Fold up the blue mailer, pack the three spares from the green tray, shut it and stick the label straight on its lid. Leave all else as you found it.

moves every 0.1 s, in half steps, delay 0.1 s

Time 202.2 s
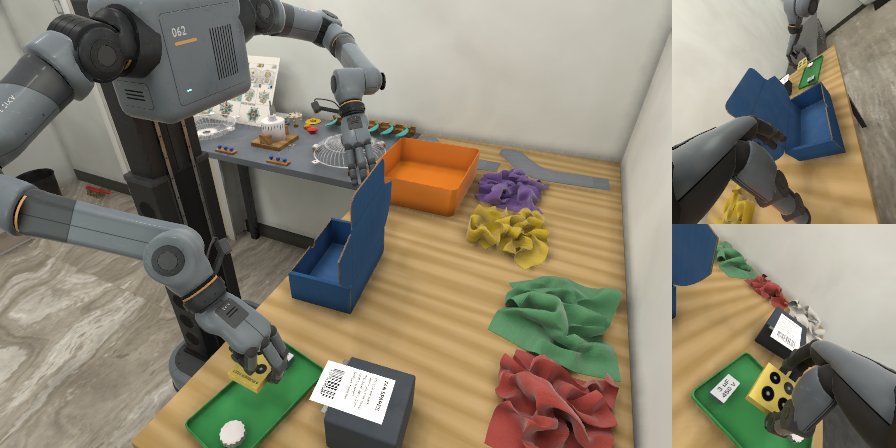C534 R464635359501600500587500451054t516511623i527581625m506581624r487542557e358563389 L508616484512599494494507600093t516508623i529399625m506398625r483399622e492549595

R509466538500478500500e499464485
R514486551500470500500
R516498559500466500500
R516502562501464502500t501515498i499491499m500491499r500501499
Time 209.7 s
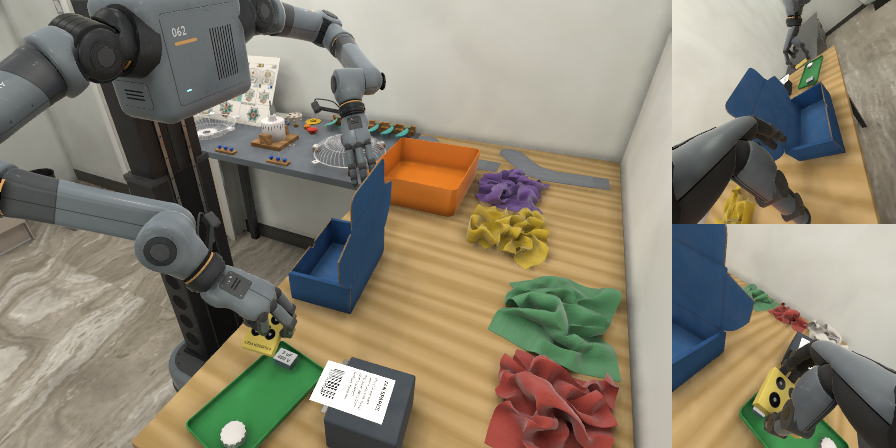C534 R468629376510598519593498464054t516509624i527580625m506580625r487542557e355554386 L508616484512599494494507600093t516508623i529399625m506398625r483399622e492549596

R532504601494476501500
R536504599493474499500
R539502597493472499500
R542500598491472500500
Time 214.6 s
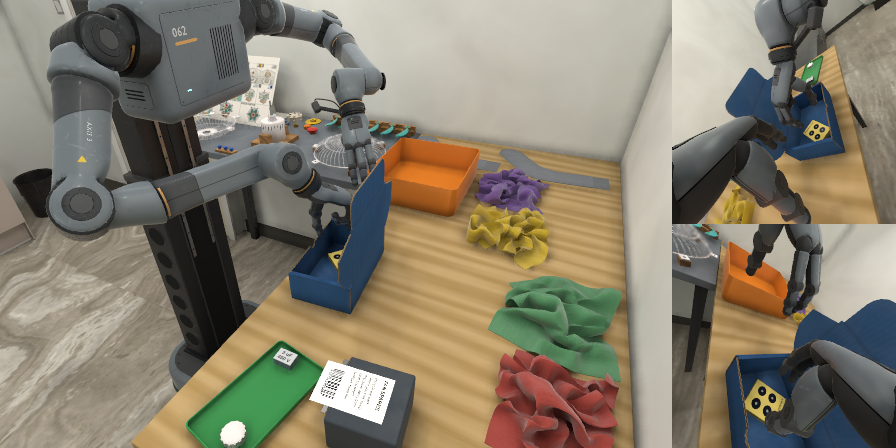C534 R495631446501600500594499535052t517513623i527582625m506581625r487540566e394583394 L508616484511599494494507600093t516508623i529399625m506398625r483399622e492549596

R462496405501508502500t500499500i500499500m500499500
R460498401500510500500t500505500i500498500m500498500r500500499
R461500403498510501500t500501500i500498500r500501500
R461500403498510501500t500503500m500498500
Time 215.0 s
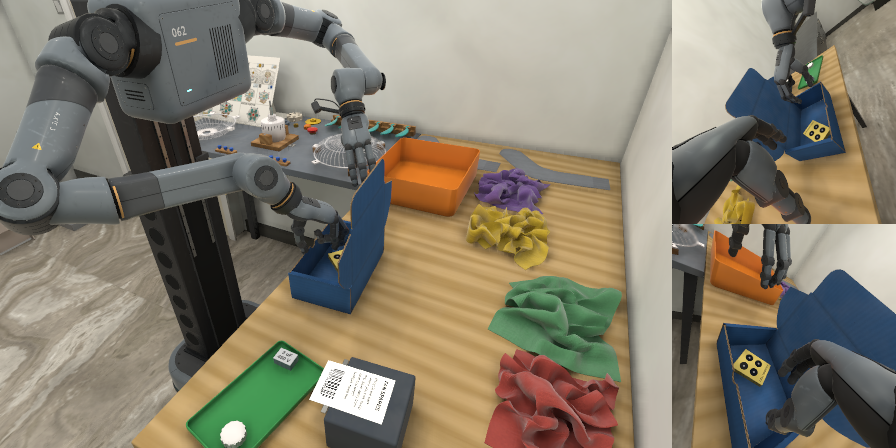C534 R486630425500600500596500528047t517516623i527580625m506578625r487540566e381573386 L508616483511599494494507600093t516508623i529399625m506398625r483399622e492549596

R461498403500510500500t500509499i500494499m500495499r500500498
R461498403500510500500t500500501i500499500m500499500r500499500
R460500401500510500500t500498500m500501500
R460500401500510500500
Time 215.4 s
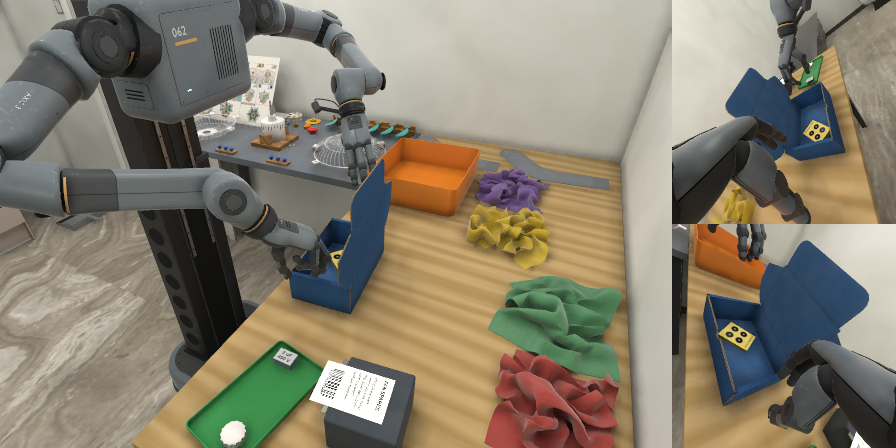C534 R478629404500600500598499521039t517520624i526576625m506575624r487540566e370560381 L508616484511599494494507600093t516508623i529399625m506398625r483399622e492549596

R460498401498510501500
R461498403499508503500
R462498402501508502500
R461498403500510500500
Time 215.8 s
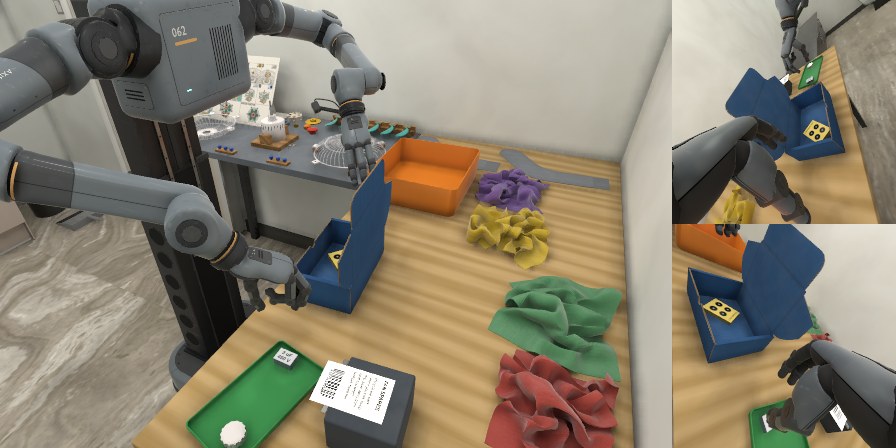C534 R469629383500600500599500514044t517516623i526577625m506577624r487540566e364544379 L508616484512599494494507600093t516508623i529399625m506398625r483399622e492549596

R460498401500510500500
R461498403498510501500
R461498403498510501500
R461500403500510500500
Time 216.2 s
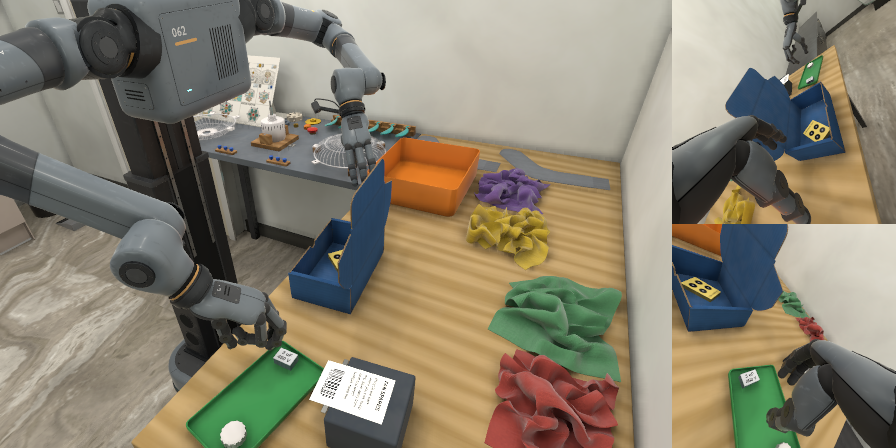C534 R460629361500600500600500507044t517516623i526577625m506577624r487540566e364533378 L508616484512599494494507600093t516508623i529399625m506398625r483399622e492549596

R461498403500510500500
R463498411501510502500
R477500444
R490500482
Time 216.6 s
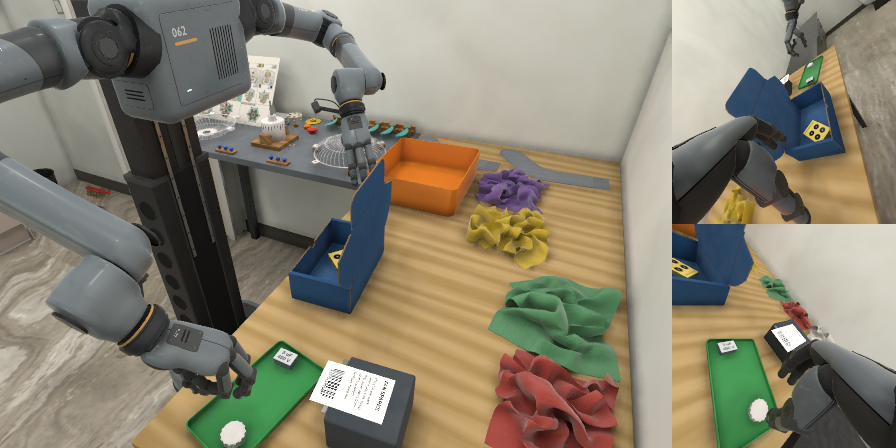C534 R452628341500600500600500500044t517516623i526577625m506577624r487540566e364532378 L508616484512599494494507600093t516508623i529399625m506398625r483399622e492549596

hold
hold
hold
hold
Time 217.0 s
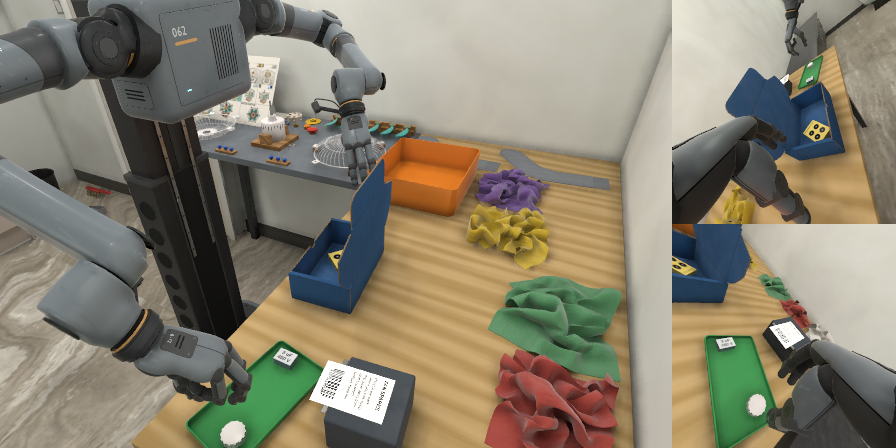C534 R452628341500600500600500500044t517516623i526577625m506577624r487540566e364532378 L508616484512599494494507600093t516508623i529399625m506398625r483399622e492549596

R504538498500490500500t500501500i500499500m500499500
R507572496500478500500e522578499
R506584499500476500500e530580500
R506576499499482498500e526574506
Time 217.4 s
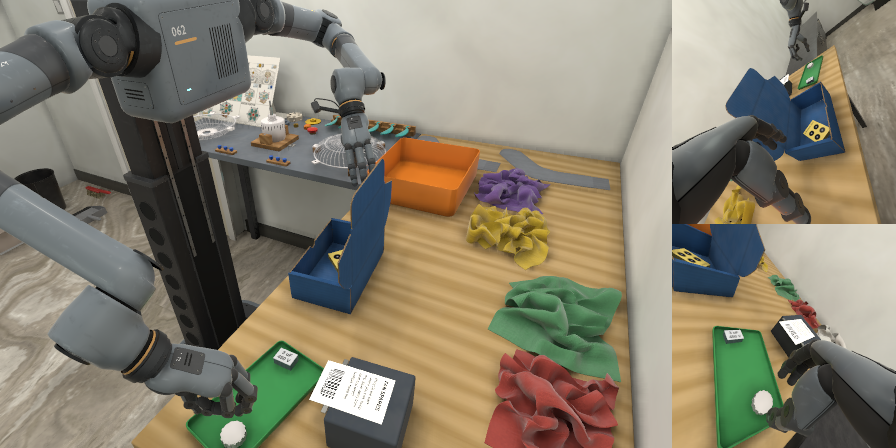C534 R453638340500600500599500510043t517517623i526576625m506576624r487540566e366541377 L508616484512599494494507600093t516508623i529399625m506398625r483399622e492549595

R503564501500490500500e521560509
R499550503e517538507
R500538500
R500528500
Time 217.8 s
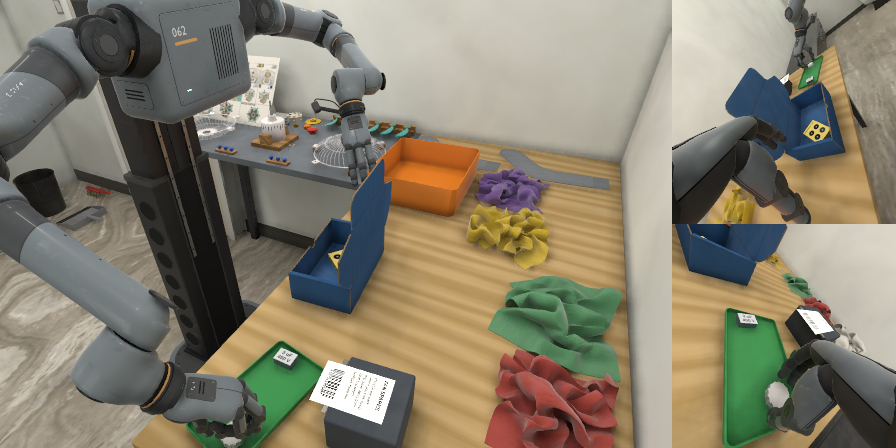C534 R453651341500600501599500517043t517517623i526576625m506576624r487540566e371554379 L508616484512599494494507600093t516508623i529399625m506398625r483399622e492549596

R500516500
hold
Ri500501500
hold
Rt500502500i500497500m500498500
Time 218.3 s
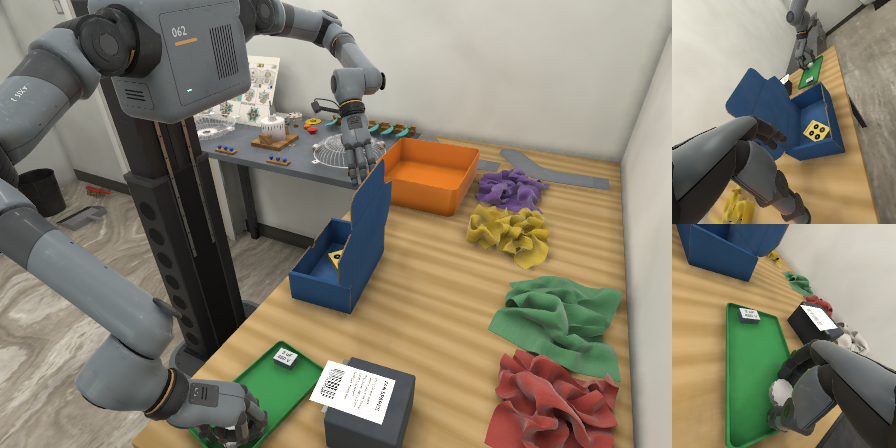C534 R454654341500600500599500516042t517517623i526576625m506576624r487540566e372557379 L508616484512599494494507600093t516508623i529399625m506398625r483399622e492549596

Rt500505500i500495500m500495500
hold
Rt500504500i500495500m500495500
Rt500499500i500495500m500501500
Ri500495500m500501500
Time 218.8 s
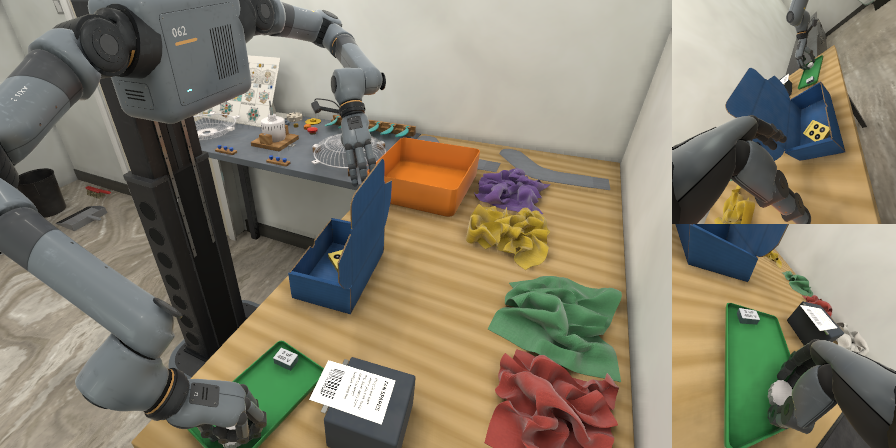C534 R454654341500600500599500516035t517520624i526572625m506572625r487540566e372557379 L508616484512599494494507600093t516508623i529399625m506398625r483399622e492549596

Ri499494500
Rt500503500i500498500m500498500
Rt501510499i500496499m500495499r500501499
Rt501517497i500494498m500493498r500500497
Rt501517497i499492498m500493498
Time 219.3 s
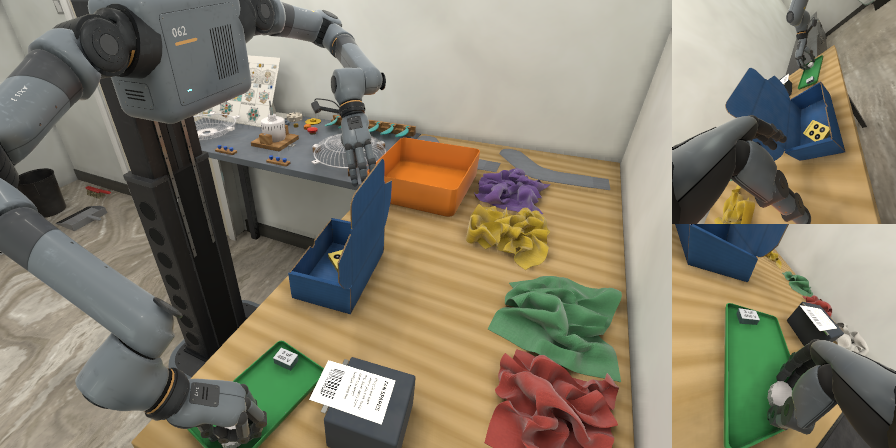C534 R454654341500600500599500516034t517520624i526570625m506572624r487540566e372557379 L508616484512599494494507600093t516508623i529399625m506398625r483399622e492549596

Ri499490498m500492498r500500497
Rr500500497
Rr500500497
Ri499491498r500500497
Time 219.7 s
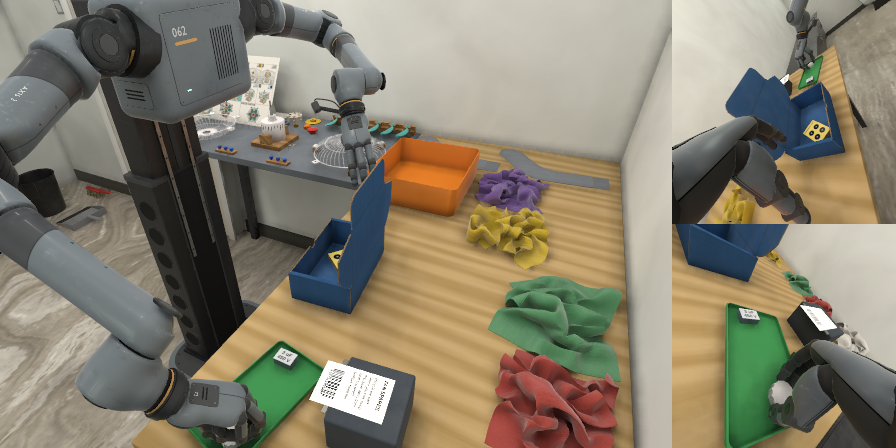C534 R454654341500600500599500516032t516522624i526570625m506571624r487540562e372557379 L508616484512599494494507600093t516508623i529399625m506398625r483399622e492549596

R497498499
R497466499r500501497
R499430498t502513497i499493498m500493498
R500410500t502512497m500494498
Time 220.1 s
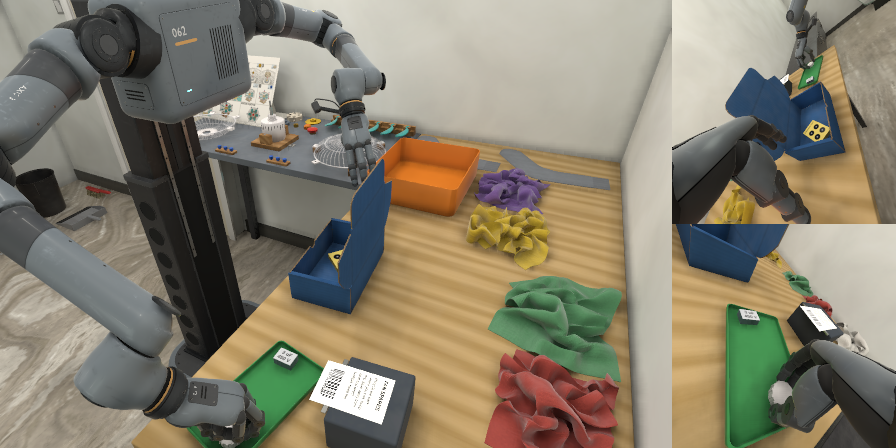C534 R453651340500600500599500516032t516522624i526569625m506571624r487540559e371555379 L508616483511599494494507600093t516508623i529399625m506398625r483399622e492549596

R500412504500498500500t502511498i500494499r500501499
R506422515500496500500t502512498
R515440531500492500500t502514497i499493498r500501499e491446496
R523466558500486500500t501512498i500494499m500495499r500501499
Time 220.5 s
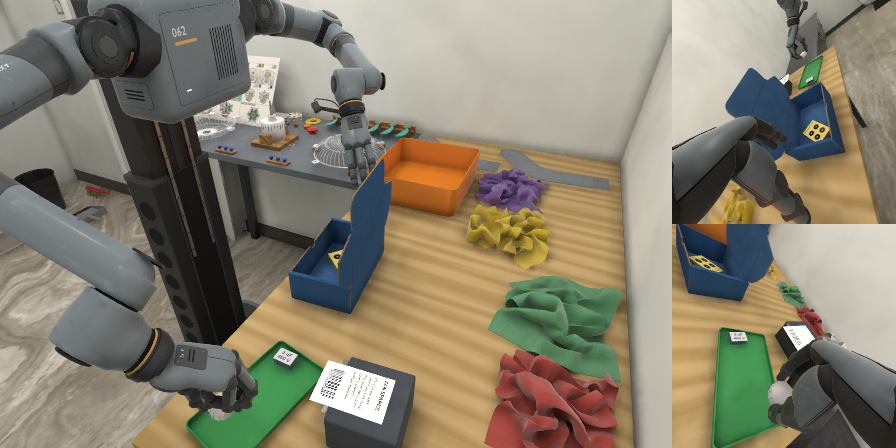C534 R454633342500600500598500518032t517521623i526569625m506571624r487542557e366541377 L508616484512599494494507600093t516508623i529399625m506398625r483399622e492549595

R531486581502482499500
R534498595502478499500
R536500599500476500500
R537502601501476502500
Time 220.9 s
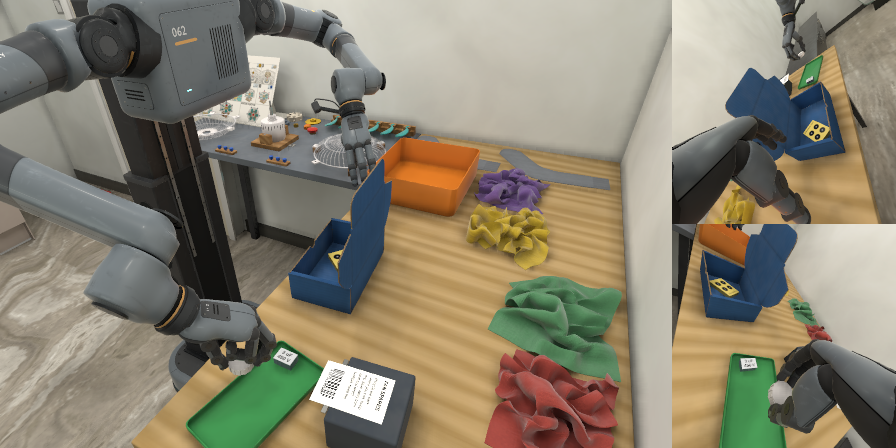C534 R460628358500600500595500530032t517522623i526570625m506571625r486543556e366536377 L508616484512599494494507600093t516508623i529399625m506398625r483399622e492549595

R538502598502478499500
R538504598502478499500
R537504601502476499500
R537500601500476500500e528532496
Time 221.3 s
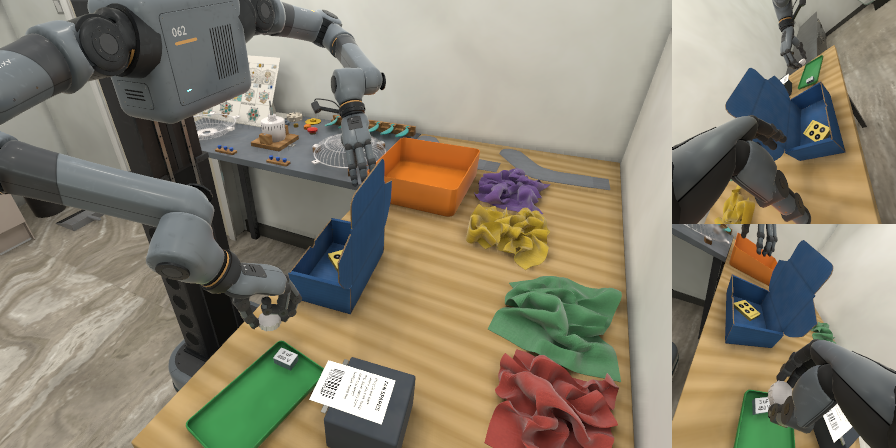C534 R468629379500600500589500546032t517522623i526570625m506571625r486543556e369541376 L508616484512599494494507600093t516508623i529399625m506398625r483399622e492549596

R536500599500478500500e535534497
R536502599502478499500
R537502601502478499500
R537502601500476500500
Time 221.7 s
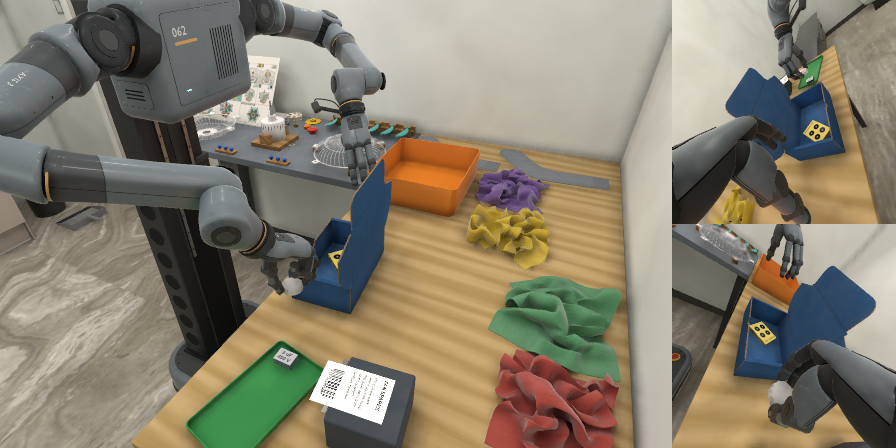C534 R476629401500600500579500561032t517522623i526570625m506571625r486543556e375549376 L508616484512599494494507600093t516508623i529399625m506398625r483399622e492549596

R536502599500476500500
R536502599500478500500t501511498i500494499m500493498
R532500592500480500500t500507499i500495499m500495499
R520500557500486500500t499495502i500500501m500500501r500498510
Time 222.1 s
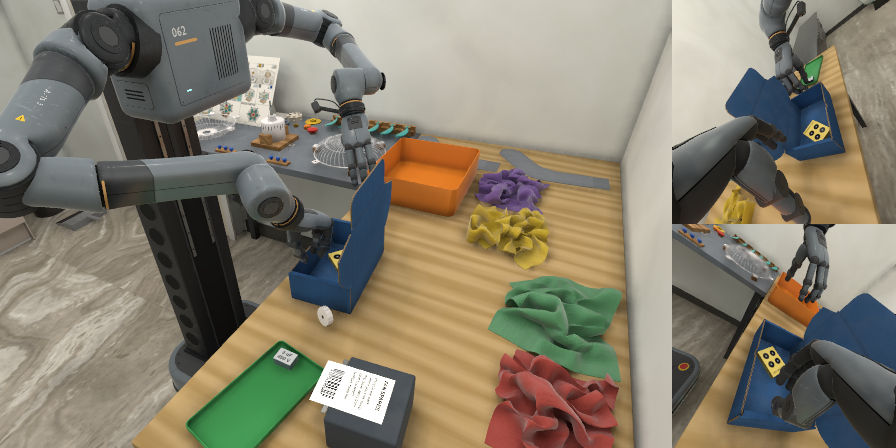C534 R484630423499600500567500574016t518532622i525563624m506566623r486543556e387560378 L508616484512599494494507600093t516508623i529399625m506398625r483399622e492549596

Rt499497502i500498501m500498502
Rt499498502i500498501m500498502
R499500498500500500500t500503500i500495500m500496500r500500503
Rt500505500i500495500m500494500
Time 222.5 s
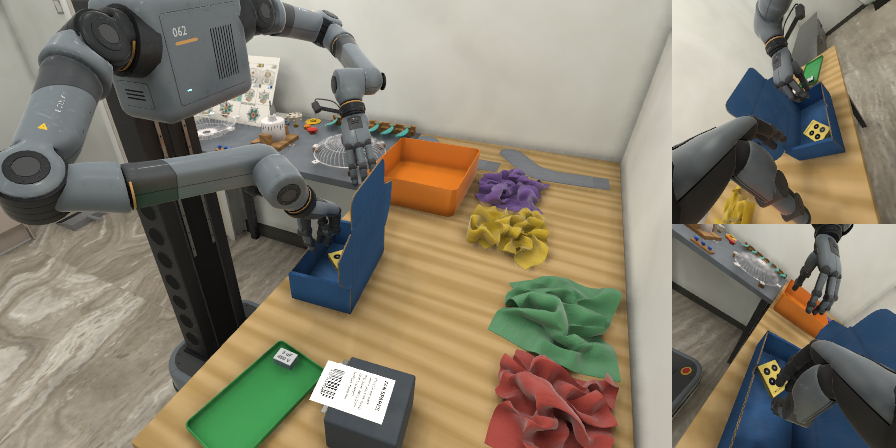C534 R487630430499600500562501578015t517531623i525561625m506563625r487540566e392564379 L508616484512599494494507600093t516508623i529399625m506398625r483399622e492549596

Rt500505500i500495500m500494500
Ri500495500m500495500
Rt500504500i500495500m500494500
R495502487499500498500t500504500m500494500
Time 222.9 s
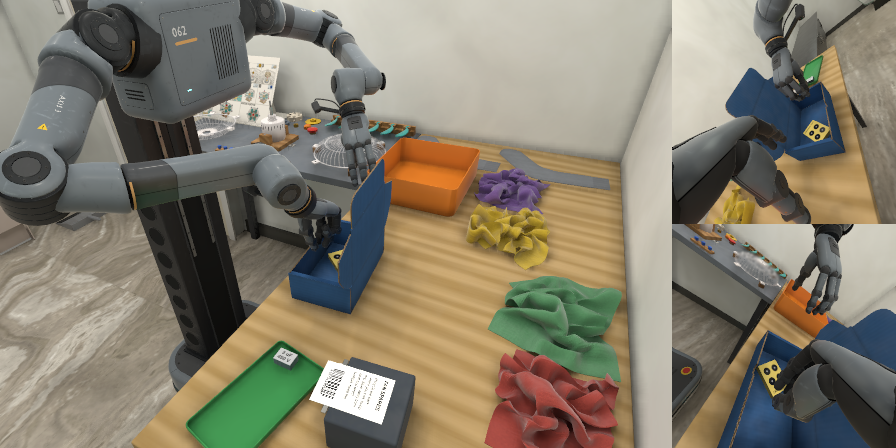C534 R487630431499600500562501578004t517536624i524555625m506557625r487540566e392564379 L508616484511599494494507600093t516508623i529399625m506398625r483399622e492549596

R486506449495498491500t500505500
R477510412491496487500t500504500
R474514398491496487500t500505498i500496498m500497498
R475516395491498487500t501510496i499493497m500495497r500500497
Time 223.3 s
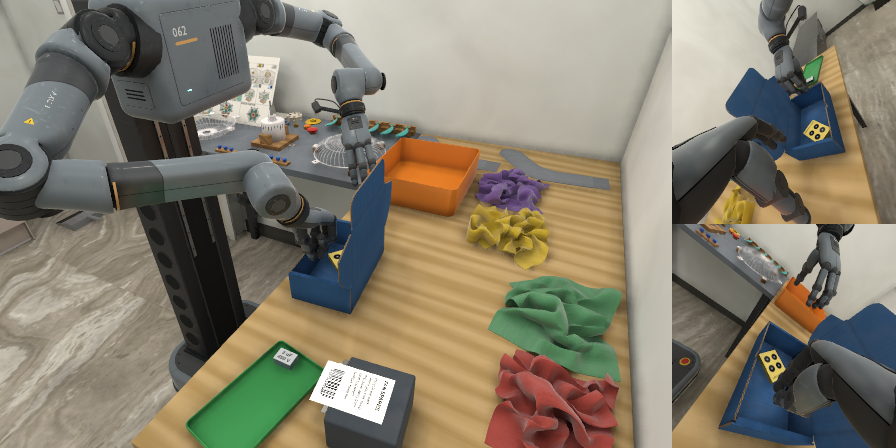C534 R484631420505600496561500579000t517540624i524553625m506551625r487540566e386560378 L508616484511599494494507600093t516508623i529399625m506398625r483399622e492549596

R475514395490498485500t501507497i500495498m500497498
R476514397490496485500t501503499i500498499m500499499r500500497
R477514399490496485500r500500497
R480514401488496486500t501502500i500499500m500501500
